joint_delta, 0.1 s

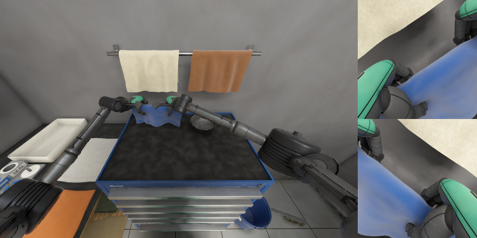R joints 69 15 -73 74 24 -49 60, 657 57 205, 34 21 -92, 91 18 38, 16, tips 16 25 124, 20 59 125, 3 53 126, -12 49 122, -28 90 109. L joints 40 30 -25 87 39 -52 12, 656 187 207, 34 -21 -92, -91 18 -38, 19, tips 15 -30 123, 21 -65 125, 4 -62 125, -13 -60 121, -28 -60 109. Torso joints 361. Base. Head 0 36. Camera 100 0 580, 79 0 -61, 0 -100 0

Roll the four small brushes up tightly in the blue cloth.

R491507499517490494509485t500512497i500494498m501494497r500500500l500500500 L485505502515495502506485t501491498i501504499m500502499r500501500l500500500 B500500500 E499500
